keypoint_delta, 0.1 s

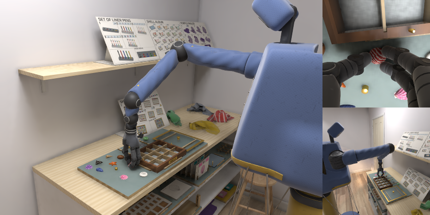R -145 731 1278, -1 100 0, 67 1 -75, 15, tips 0 -19 177, 15 18 179, -15 18 178. Base. Camera 772, 1 30 95, 100 -3 0

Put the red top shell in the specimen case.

R500495500509501489489500511t500504499i500495499m500498499 B500500500
